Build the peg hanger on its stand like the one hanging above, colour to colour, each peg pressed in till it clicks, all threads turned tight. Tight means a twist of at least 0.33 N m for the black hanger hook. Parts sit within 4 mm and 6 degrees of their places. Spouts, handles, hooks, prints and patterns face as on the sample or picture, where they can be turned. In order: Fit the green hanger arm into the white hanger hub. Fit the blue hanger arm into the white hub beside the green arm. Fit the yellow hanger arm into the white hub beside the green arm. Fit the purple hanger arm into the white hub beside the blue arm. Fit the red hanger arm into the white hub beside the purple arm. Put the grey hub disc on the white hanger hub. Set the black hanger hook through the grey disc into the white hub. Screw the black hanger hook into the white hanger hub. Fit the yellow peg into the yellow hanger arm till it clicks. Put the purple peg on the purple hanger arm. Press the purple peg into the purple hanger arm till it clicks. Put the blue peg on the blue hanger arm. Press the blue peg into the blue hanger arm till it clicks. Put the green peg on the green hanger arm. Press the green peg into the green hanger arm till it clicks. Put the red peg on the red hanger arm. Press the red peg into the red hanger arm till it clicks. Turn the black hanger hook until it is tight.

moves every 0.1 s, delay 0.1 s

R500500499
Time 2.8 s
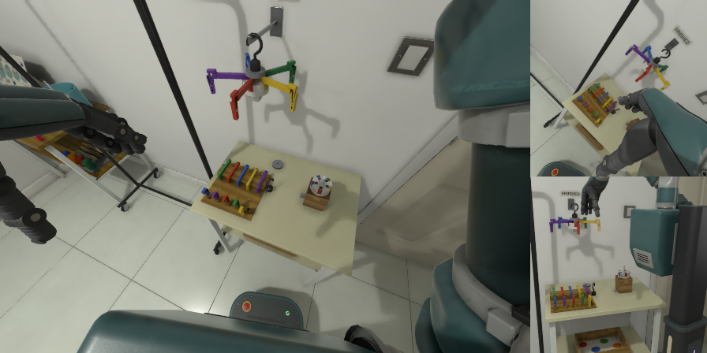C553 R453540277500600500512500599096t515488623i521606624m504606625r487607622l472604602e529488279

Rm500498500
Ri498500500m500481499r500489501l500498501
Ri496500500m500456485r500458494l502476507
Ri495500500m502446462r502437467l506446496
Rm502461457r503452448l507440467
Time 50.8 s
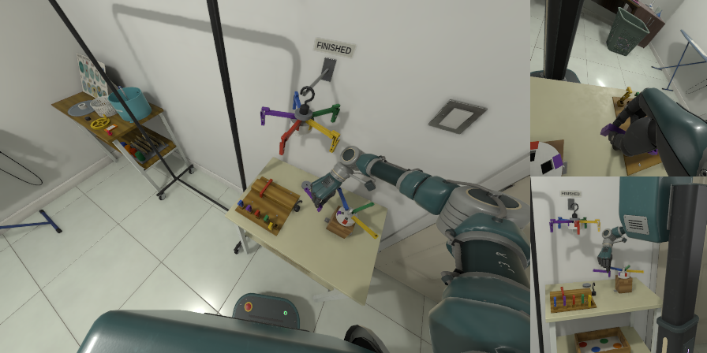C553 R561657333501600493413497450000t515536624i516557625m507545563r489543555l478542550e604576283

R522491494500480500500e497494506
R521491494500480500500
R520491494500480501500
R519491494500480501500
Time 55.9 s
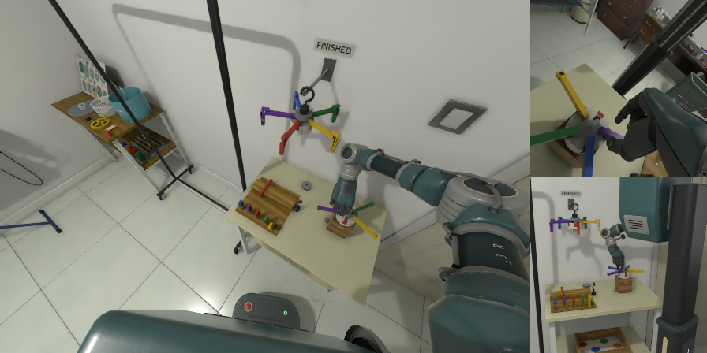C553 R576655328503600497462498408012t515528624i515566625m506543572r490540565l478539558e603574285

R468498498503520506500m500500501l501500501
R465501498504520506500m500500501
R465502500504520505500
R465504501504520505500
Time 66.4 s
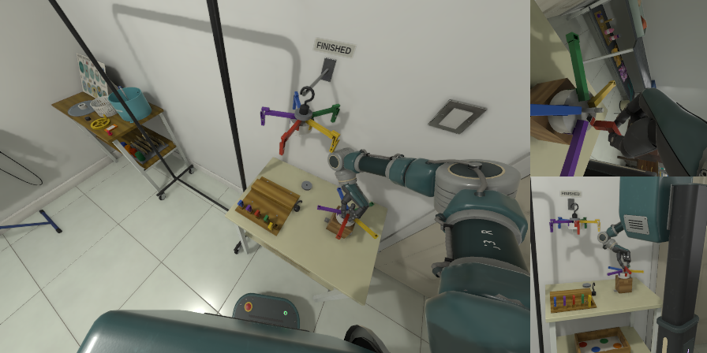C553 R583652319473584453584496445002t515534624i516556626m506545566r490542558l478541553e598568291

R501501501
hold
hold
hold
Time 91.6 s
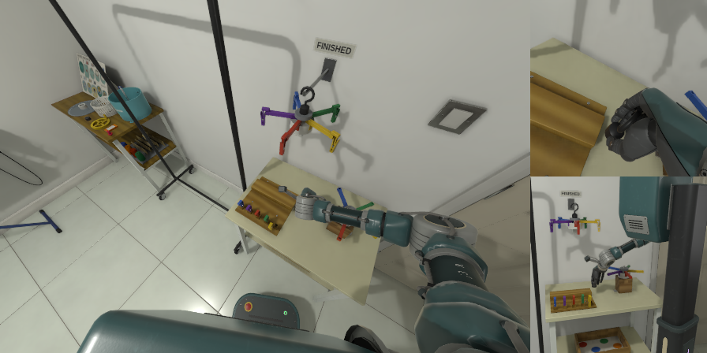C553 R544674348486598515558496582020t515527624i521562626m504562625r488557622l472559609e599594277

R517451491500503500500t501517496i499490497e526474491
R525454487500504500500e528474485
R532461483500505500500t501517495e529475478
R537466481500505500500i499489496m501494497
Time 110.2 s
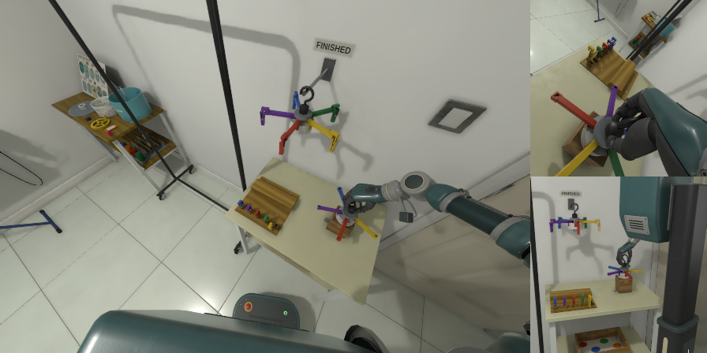C553 R588652327500600499418500557020t514529624i521565626m504563625r488558622l472560609e627568244

R498500500501534500500e504489488
R498500499500529499500
R498500499500527499500
R498500499500527500500t502514496i499490497e501503491
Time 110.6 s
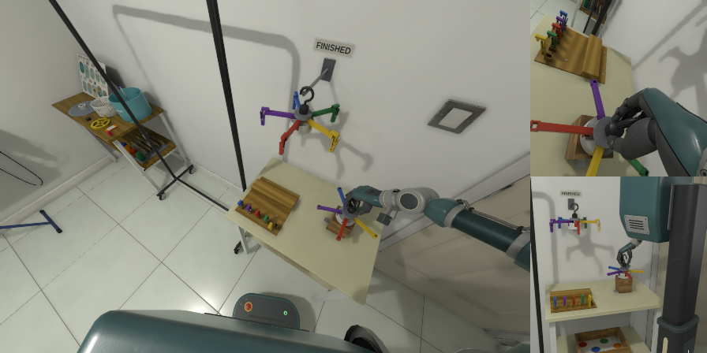C553 R588652327500600500449500586020t515529624i522565626m504563625r488558622l472560609e628564240

R498499499500527500500t503516495i499489497
R498499499500528500500e499513491
R498499500500528499500
R498500500500535499500e495525496
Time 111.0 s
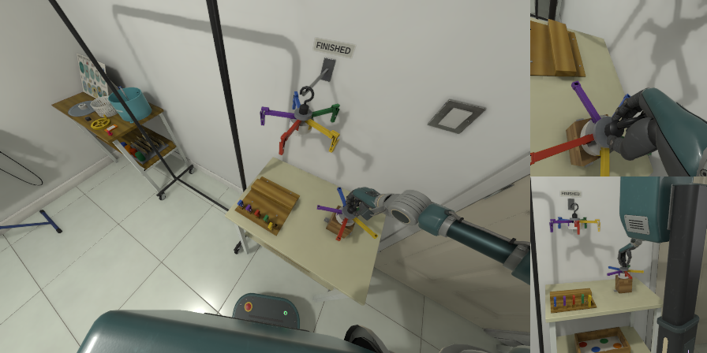C553 R588652327499600500485500599020t515529624i521565626m504563625r488558622l472560609e628568237

R499499501500544499500
R499499500500552499500
R499499501500555499500
R499499501500556499500
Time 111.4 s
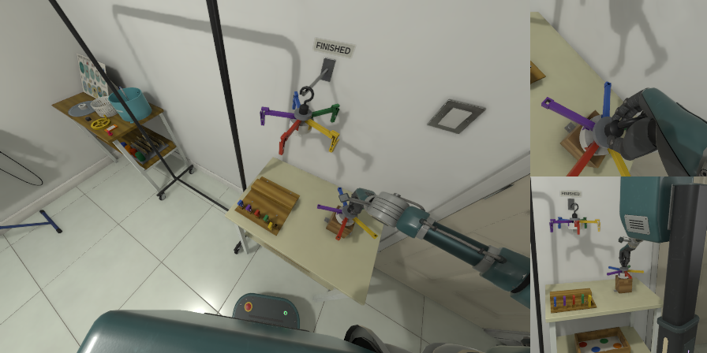C553 R588652327499600500549500587020t515529624i521565626m504563625r488558622l472560609e624580241

R499499501500556499500
R499499499500542499500
R499499499499522499500
hold
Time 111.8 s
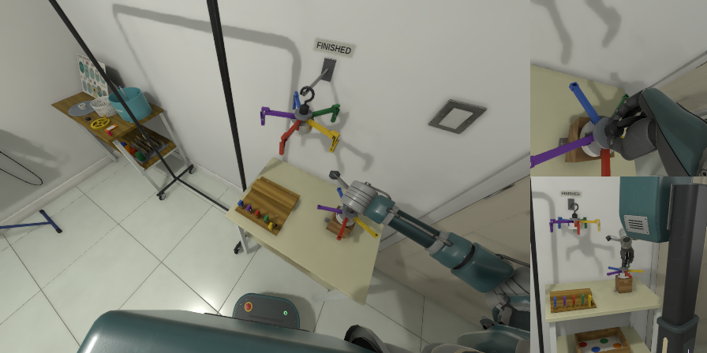C553 R588652327499600501588500547020t515529624i521565626m504563625r488558622l472560609e617591249

R499498499t502511497i499491497m500496499
hold
hold
hold
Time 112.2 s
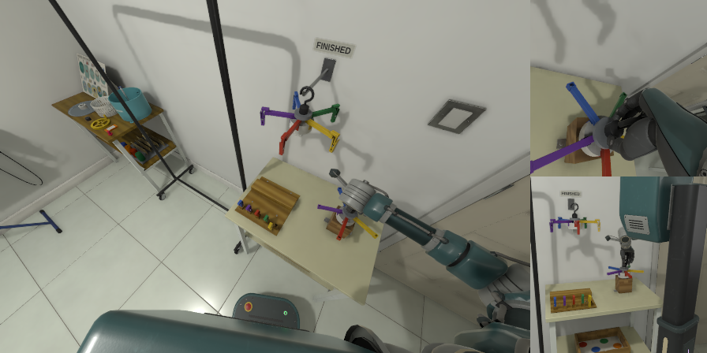C553 R588652327500600500589500546020t515529624i521565625m504563626r488558622l472560609e617591250

Rt502509498i499494498m500497499
Rt501503500i500498500m500499500
Rt500499500i500501500m500501500r500501500l500501500
Rt500499500i500501500m500502500r500502500l500502500
Rt500499500i500502500m500502500r500503500l500503500
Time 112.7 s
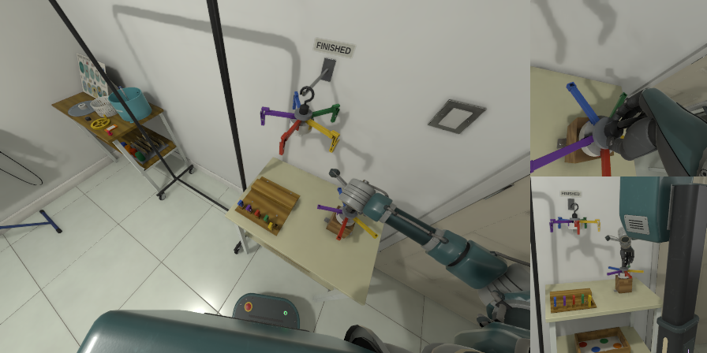C553 R588652327500600500589500547024t515527625i521566626m504564626r488559622l472561609e617591250

Rt500498500i500502500m500503500r500503500l500503500
Rt500495500i500505500m500507500r500507500l500507500
Rt500492500i500508500m500509500r500514500l500511500
Ri500506500r500511500l500511500
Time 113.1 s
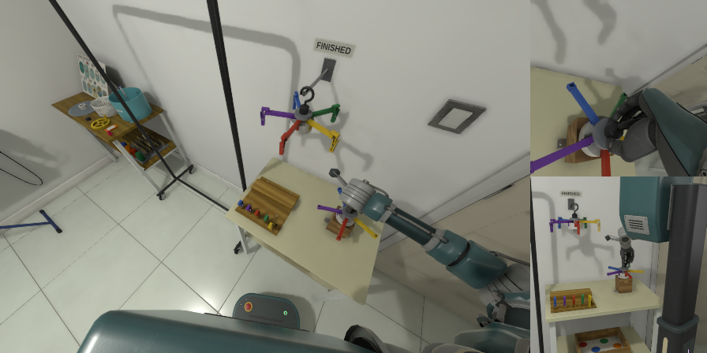C553 R588652327500600500589500547035t515522625i521572626m504571626r488568622l472569609e617591250

Rt500497500r500508500l500509500
hold
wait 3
R499498499t500499500i500501500m500501500r500501500l500501500
R498490501t500495500i500505500m500505500r500505500l500505500
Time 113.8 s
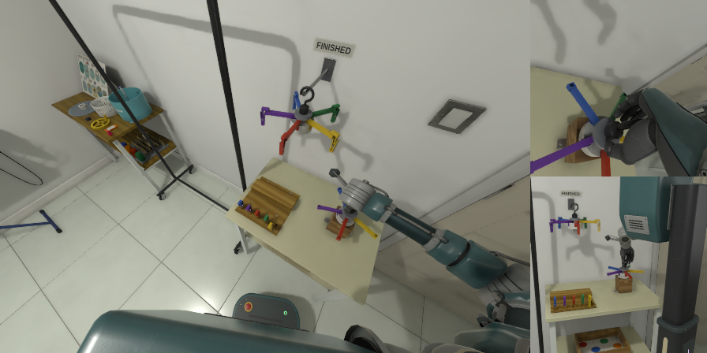C553 R588652327500600500589500547041t515519625i521575626m504575626r488576622l472577609e617591250

R498481502
R498473502m500504499
R499472501
R499481499
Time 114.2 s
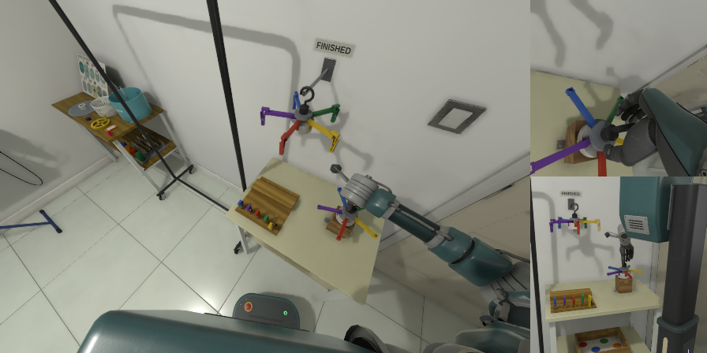C553 R588644328500600500589500547051t515514625i521580626m504580625r488580622l472582609e618589251

hold
hold
hold
R498500499500479500500
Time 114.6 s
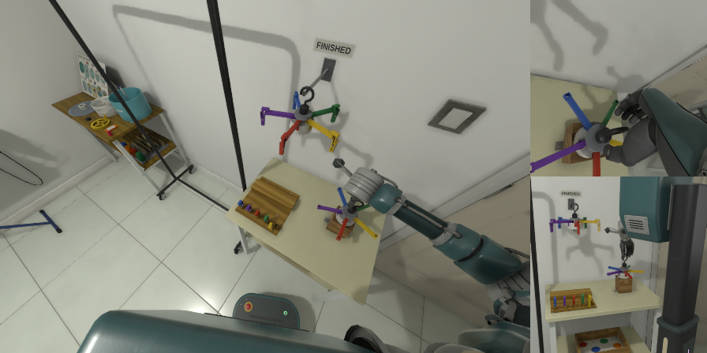C553 R588641328500600500589500547051t515514625i521580626m504580625r488580622l472582609e618588251

R497500499500458501500
R498499497500446501500e523462463
R498499496501445501500
R498499496501447501500
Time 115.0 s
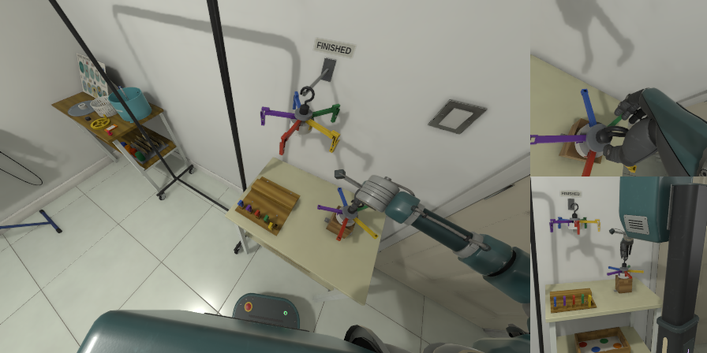C553 R587641328500600499551501586051t515514625i521580626m504580625r488580622l472582609e626576239

R497500497500449501500
R498499498501454501500
R499499498501460501500
R500499498501465501500
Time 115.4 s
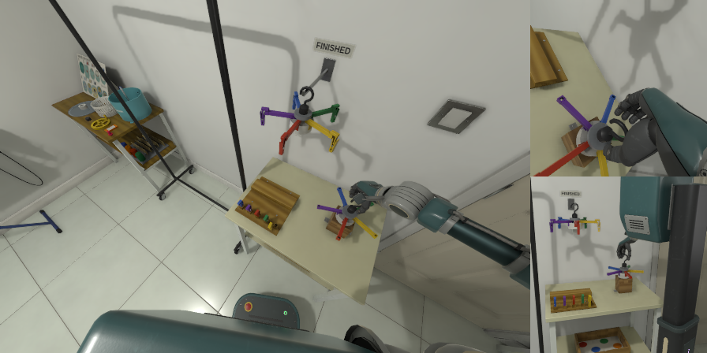C553 R587641327500600499487501599051t515514625i521580626m504580625r488580622l472582609e628568233

R500499498501466501500
R500499498501466500500
R500499498500466500500
R499499498500463501500e497507516
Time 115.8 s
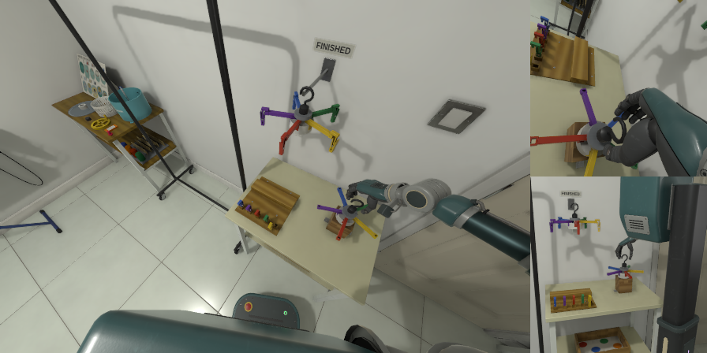C553 R587641326500600500443500582051t515514625i521580626m504580625r488580622l472582609e628568235

R499499498500457501500
R499499498501451501500
R500499498501448501500
R501499499500446501500t500505500i500496500m500496500r500496500l500497500
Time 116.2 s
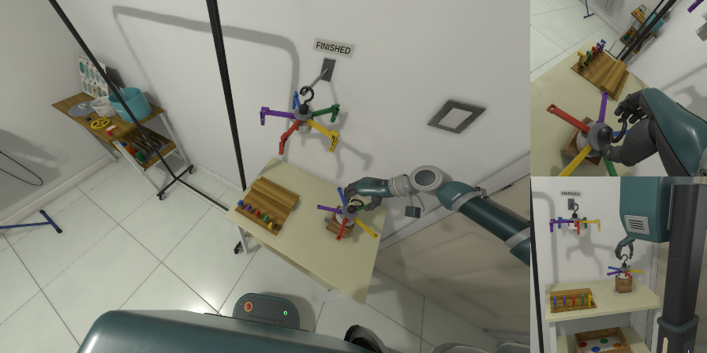C553 R588641326500600500406500535051t515514625i521580626m504580625r488580622l472582609e625574245

R501499499500445500500t500511500i500490500m500491500r500490500l500491500e482514547
R501499499500445500500t500512500i500487500m500488500r500488500l500489500
R501499499500445500500t500505499i500493499m500490500r500494500l500491500
R501499499499457500500t500504499i500496499m500495500r500496500
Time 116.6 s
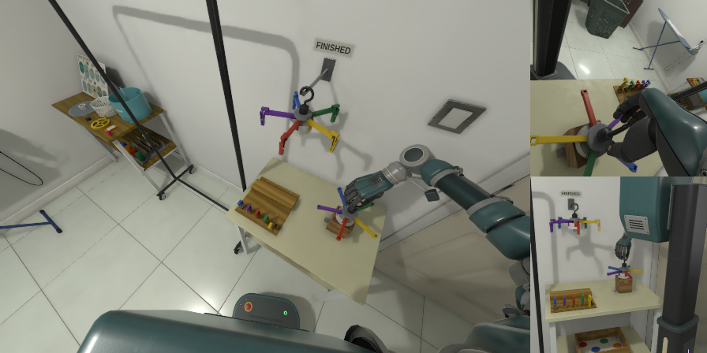C553 R588641326499600501408499462030t515525625i521569626m504570625r488570622l472572609e618578261

R499499499499495499500i500497500m500501500e497499507
R498500498500532498500t500498500i500501500m500501500r500499500
R499500496500552498500t500499500i500501500m500499500r500499500
R498500497500556499500t501506499i500497499m500496499
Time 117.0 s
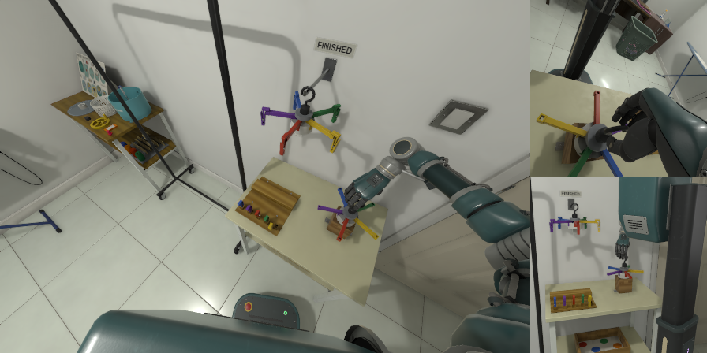C553 R588641325499600500407500464027t515525624i521567625m504568625r488568622l472569609e621577256

R497500499500556499500t501513497i500493498m500495499e518486456
R496500500500555499500t502516496i499492498m500494498r500494500l500494500
R496499501500554499500m500496499r500497499
R496499500501551499500t501505499i500498500r500499499l501501500
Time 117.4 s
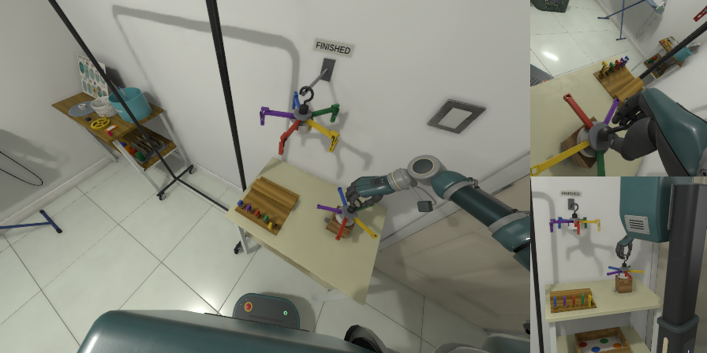C553 R588641326500600499407500538009t516537621i521560623m504564624r487564622l472566610e626571241

R497499500501545500500t500498501i500500501r500498499l501497500
R497499500501538500500t500495502i500502501m500499500r500500501l500496500
R497499500501534500500t500494502i500502501r500501500l500494500
R497499500501533499500t500495502m500499501r500500501
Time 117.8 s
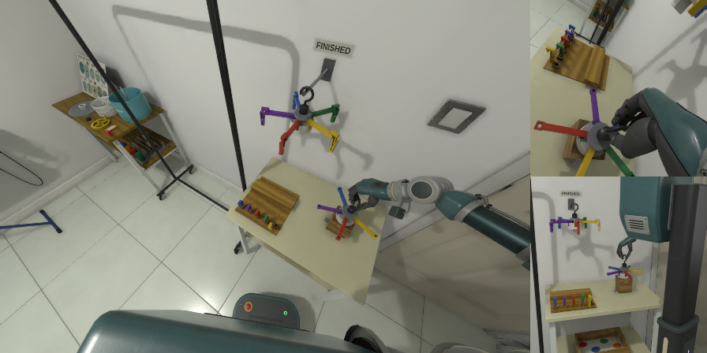C553 R587641327500600499444500583011t515536622i520560624m504563624r487564622l472562610e628567234

R497499500500533500500i500501501
R498499501500534500500t500498501
R499500501500536499500m500499500r500498499l500499500
R499499502501542499500
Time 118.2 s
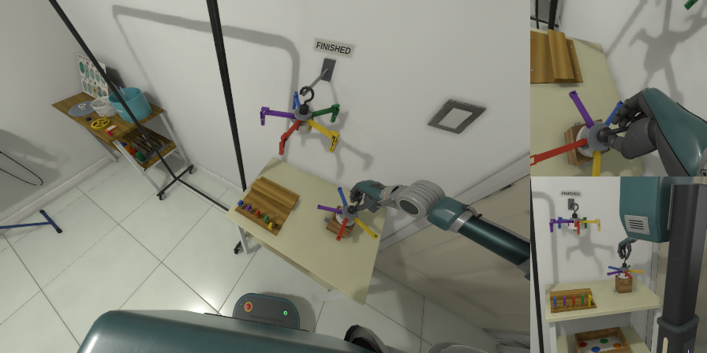C553 R587641327499600499487500599015t514532624i521561625m504562625r487563622l473560610e628569234

R499499502501547499500m500499500
R500499502501551499500
R500499502500553499500t501500500
R501499501500555499500e482531537
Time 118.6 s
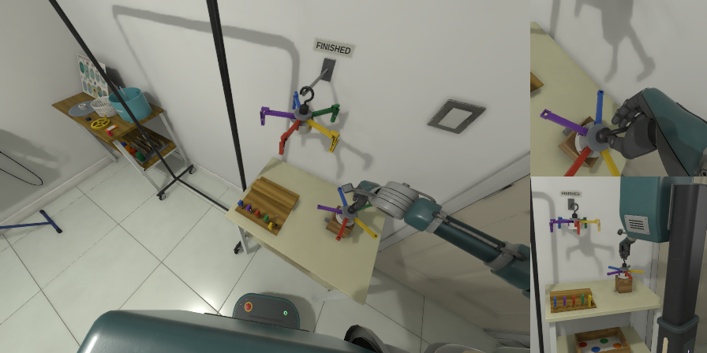C553 R587641328499600500550500587016t514531624i520561625m504562626r487562621l472559610e624579242

R501499501500551499500
R500499500499532499500t501500500
R499499499499513500500r500501500
hold
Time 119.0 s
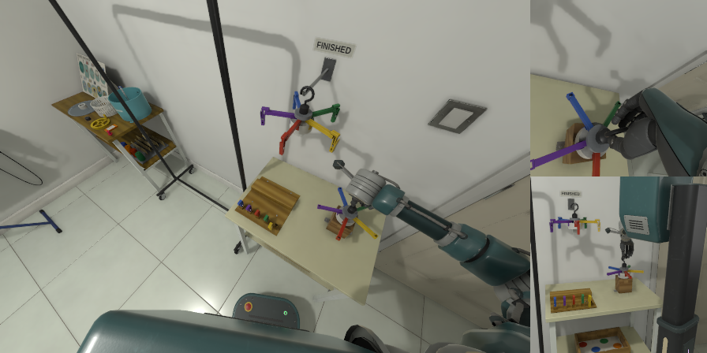C553 R588641328499600500588500547016t514531624i520561625m504562626r487562621l472559610e619587251

hold
R498499499500496499500
R497499499500478500500t501498500i501502500m500501500r500502500l500502500
R497500498500458500500t500491500i501509500m500509500r500509501l499510501
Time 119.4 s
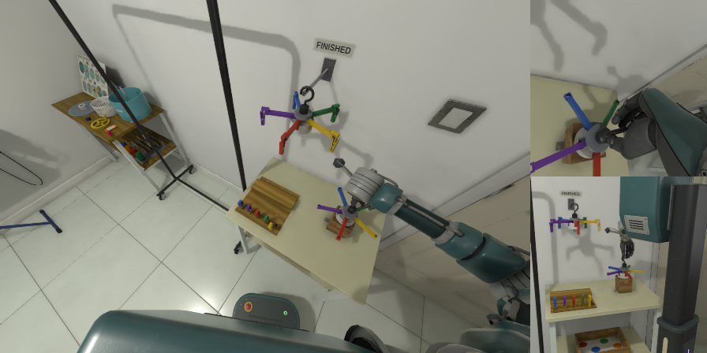C553 R588641328500600501587500550016t515531624i521561625m504562626r487563621l472559610e620585250

R498500497500446501500t500485500i500516500m500516500r500512501l498519500
R498499496500444501500t500486500i500516500m500515500r500512500l500515500
R498499497500447501500r500509499l501512499
R497500497500450501500l501507499e509471480
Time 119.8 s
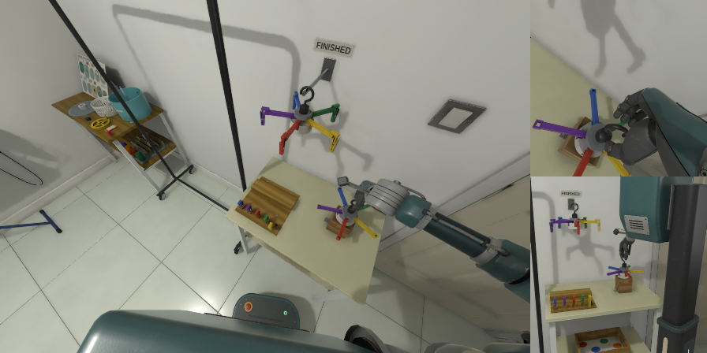C553 R587641328500600499533501594047t515516624i521578625m504578626r487576622l472577610e627573237

R498499498501455501500i500501500r500503500
R499498498501461501500
R500499498501465501500
R500499498500467501500
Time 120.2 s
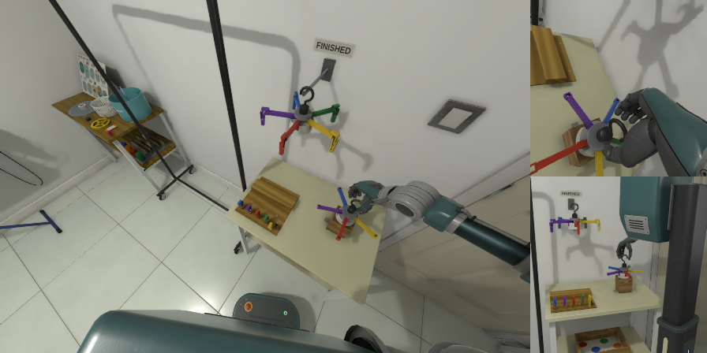C553 R587641327500600499474501597052t515514624i521580625m504580626r487581622l472582609e628567233

R500499498500467501500
R499499498501466501500
R499499498501465501500
R499499498501460500500
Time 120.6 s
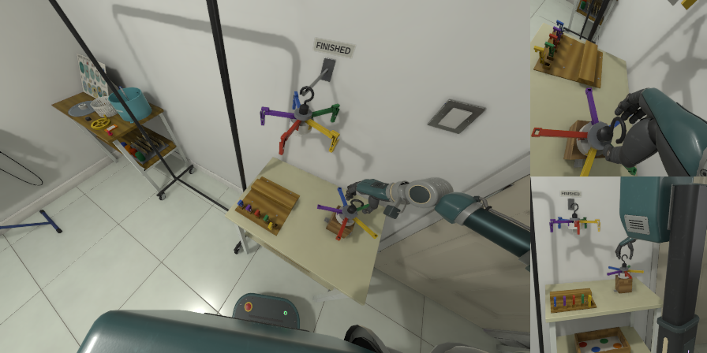C553 R587641326500600500434500575052t515514624i521580625m504580626r487581622l472582609e628568236

R499499498500453500500
R499499499500448501500e489517537
R500499499500445501500t500502500i500499500m500498500r500499500l500498500
R501499499500443501500t500507500i500493500m500493500r500493500l500493500
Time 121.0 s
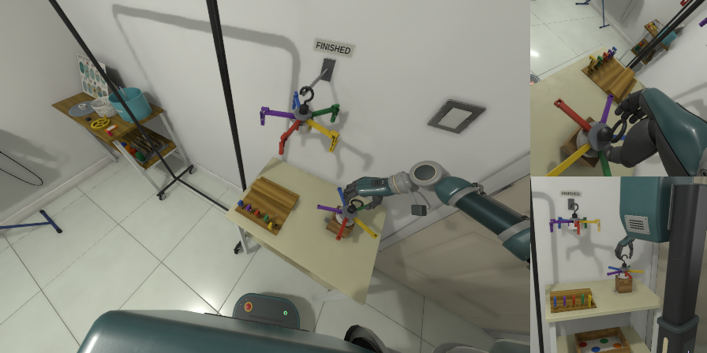C553 R588641326499600500402499520051t515514624i521580625m504580626r487581622l472582609e624574249

R501499499500443500500t500512500i500488500m500488500r500488500l500488500e480511547
R502499499500443500500t500511500i500488500m500492500r500488500l500489500
R502499499500445499500t500503500i500495500m500494499r500495500l501495500
R500500499499474499500t500503500i500497500r500497500l501498500
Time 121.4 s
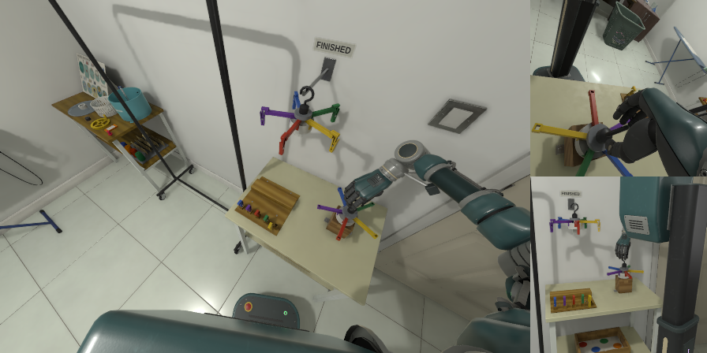C553 R589641326498600501417499445029t515525624i521568625m504569626r487568622l472570609e616577265

R499500499499516498500t500501500e505497490
R499501496500546498500t500499500i500499500r500499500
R499500496500556499500t500501500i500499500
R497500498500557499500t501508498i500496499m500499500
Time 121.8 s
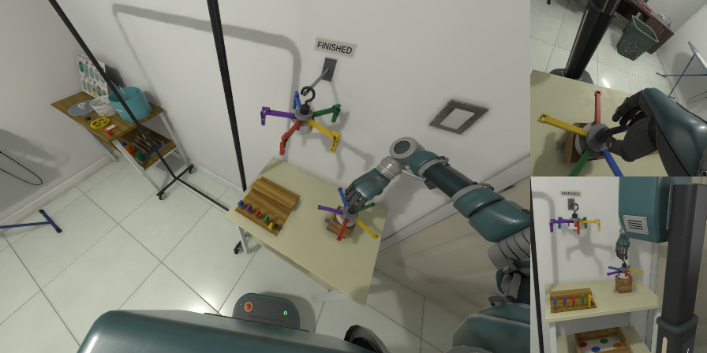C553 R588641325500600500406500465027t515525624i521566625m504567625r487567622l473569609e621576256

R496499500500557499500t501515496i500493498m500497499r500495500l500495500
R495499501500557499500t501515496i499493498m500495499r500495499e516480457
R496499500501556499500t501508498r500497499l500495500
R497499500501550499500t501502500i500499500m500498500r500498500l500497500
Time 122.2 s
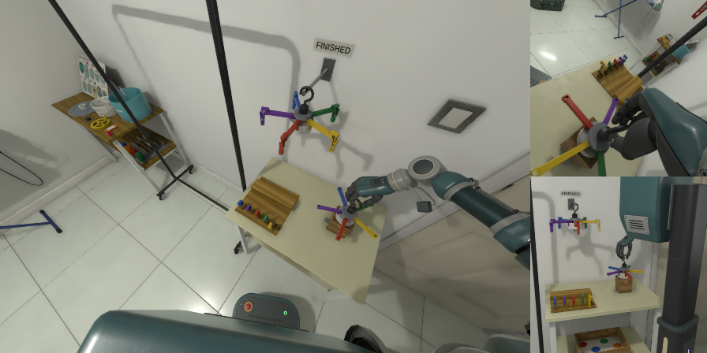C553 R587641326500600499409500541009t515538621i521559623m504564624r487563621l473565609e627570241

R497499500501542500500t500498501i500501501r501500500l500497500
R497499501501537500500t500496501i500502501
R497500500501535499500t500495502i500502501l500498500
R497499500501534499500
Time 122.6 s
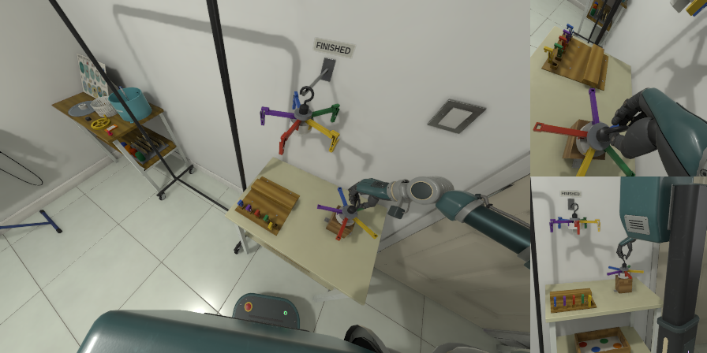C553 R587641327500600500447500585012t515535622i520560624m504564625r488563621l473561609e628566234

R497499500500533500500t501497501r499501500
R498499501500534500500m500499500
R499499501500538500500
R499499502501543499500
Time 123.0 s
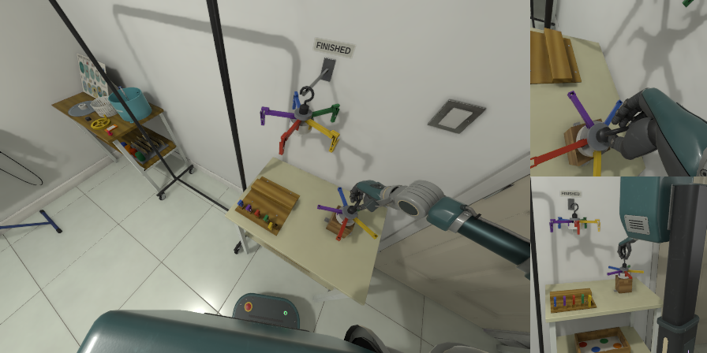C553 R587641327499600499490501600016t514532624i521561625m504563625r487564621l473560609e628568234

R499499502501549499500t501499500i500501500
R500499502501553499500
R500499502500556499500
R501499502499557499500
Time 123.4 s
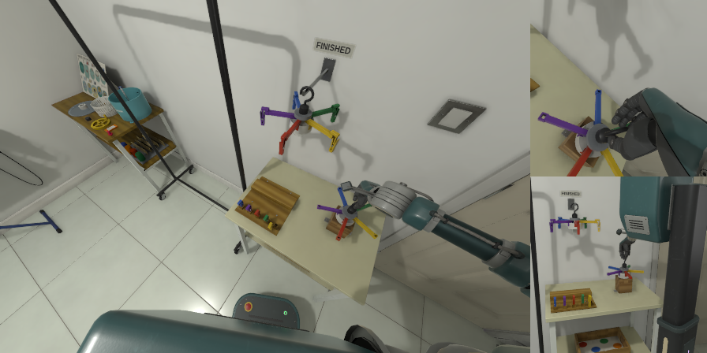C553 R587641328499600501555500584017t514531624i521562625m504563625r487564621l473560609e624579244

R500499500499545499500
R499499499500524499500
hold
R499499498
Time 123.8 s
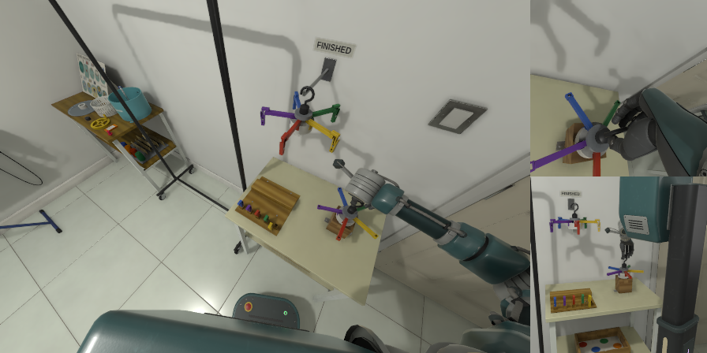C553 R588641328499600501589500546018t515530624i521562625m504563625r487564621l473560609e619586251

R499499499499500500500
hold
hold
hold
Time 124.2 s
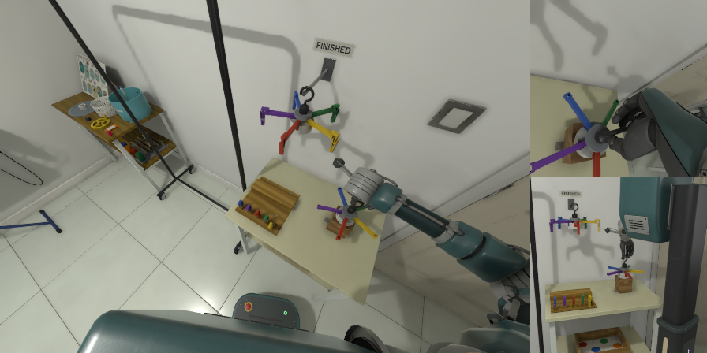C553 R588641328499600500589501546018t515530624i521562625m504563625r487564621l473560609e619586252

R498499499500478500500t500499500i500501500m500501500r500501500
R497499498500457500500t500494501i500506501m500505501r500506501l499507501
R498499496500445500500t500487501i500513501m500513501r500513501l500514501e522464461
R498500496500444501500t500485500i500516500m500515500r500515500l500516500e518463464
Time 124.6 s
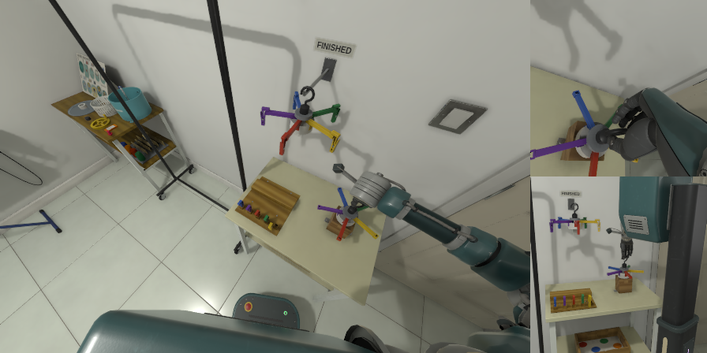C553 R587641328500600500566500575025t515527624i521566625m504567626r487568622l472565610e624578243

R498499497501447501500t500489500l500513500
R497500497501450501500l500509499
R498499497500455501500
R499499498500461501500
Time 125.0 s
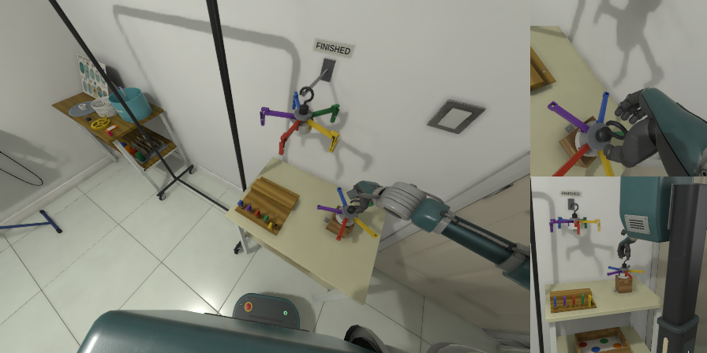C553 R587642327500600499501501600051t515514624i521580625m504580625r487581622l472581610e628569234

R500499498501466501500
R500499498501467501500
R500499498501467501500
R499499498500466501500
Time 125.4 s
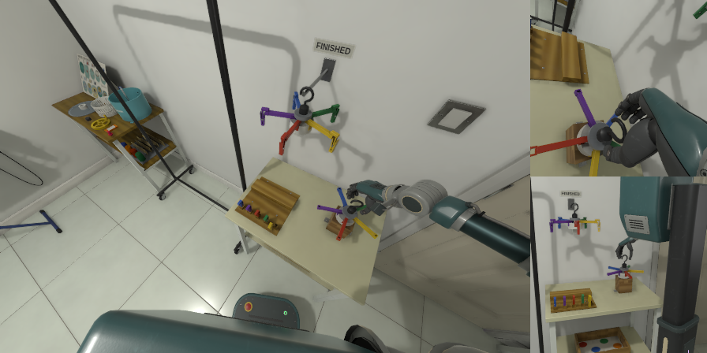C553 R587641327500600500454500589052t515513624i521580625m504580625r487581622l472582609e628567234

R499500498500465501500
R499499498500459501500e496509520
R499499498501453501500
R500498499501448501500
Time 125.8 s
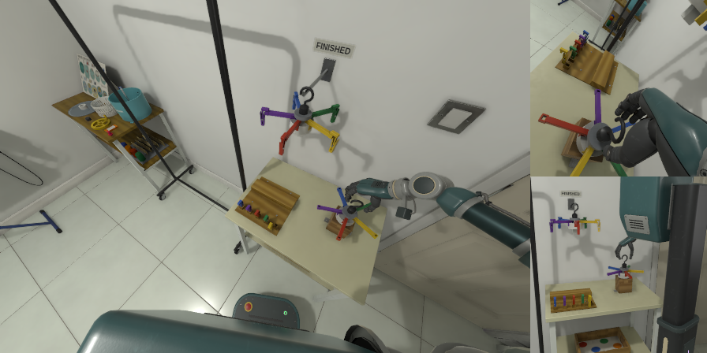C553 R588641326500600500416500554052t515513624i521580625m504580625r487581622l472582609e627570241

R500499498500446500500t500503500i500499500m500499500r500499500l500499500
R501499499500444500500t500509500i500494500m500493500r500493500l500493500
R501500499500443500500t500513500i500488500m500488500r500488500l500488500e480510547
R501499500500443500500t500511500i500488500m500489500r500488500l500489500
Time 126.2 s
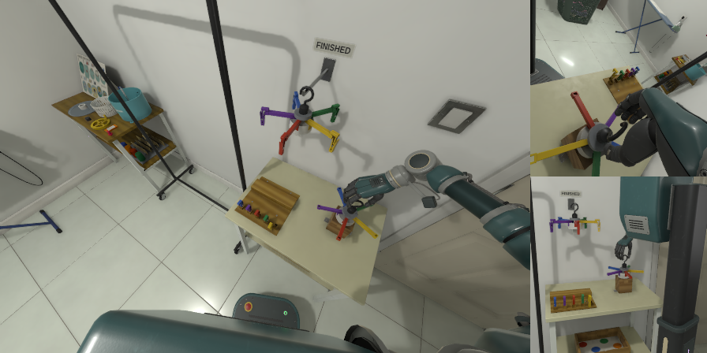C553 R588641326499600500402499482042t515519624i521576625m504576625r487576622l472577609e620576257

R501499500500445500500t501503499i500499500m500499500r500495500l500496500
R500499499499475499500t500499500i501500500m500499500l500499500
R499500498499517499500t501500500i500499500r500499500l500499500
R499500496500546498500t501507499i500494499m500496499e518495467
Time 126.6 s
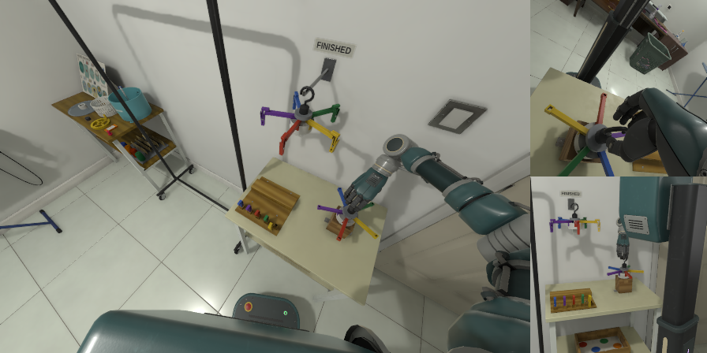C553 R589641326499600500423499436030t515525624i521570625m504569625r487569622l472570609e617577264

R499500496500555499500t501514497i500492499m500496499e521492458
R497499498500557499500t499500500i500499500m500498500e520489456
R495500500500557499500t501500500r500495500l501496500
R495500501500556499500t501505499i500499500m500499500r501498500
